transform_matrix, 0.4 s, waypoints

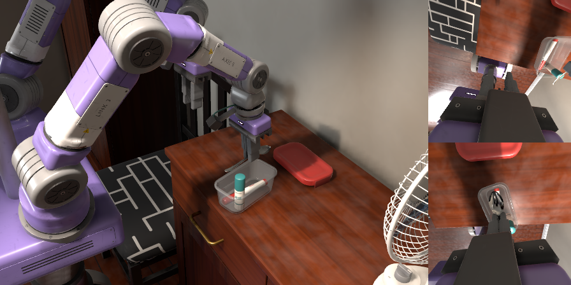R 476 -201 130, 11 3 -99, 12 -99 -2, 5. L 426 -1 191, -5 -1 -100, 10 -100 1, 27. Camera -50 -945 801, 41 71 -57, 87 -50 -1
right matrix: 0.986 0.121 0.112 0.476 0.118 -0.993 0.030 -0.201 0.115 -0.017 -0.993 0.130; gripper: 0.005
left matrix: 0.994 0.098 -0.046 0.426 0.097 -0.995 -0.014 -0.001 -0.048 0.009 -0.999 0.191; gripper: 0.027

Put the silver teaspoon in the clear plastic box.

right matrix: 0.986 0.120 0.112 0.476 0.117 -0.993 0.030 -0.202 0.115 -0.017 -0.993 0.078; gripper: 0.000
left matrix: 0.994 0.098 -0.047 0.426 0.097 -0.995 -0.014 -0.001 -0.048 0.009 -0.999 0.191
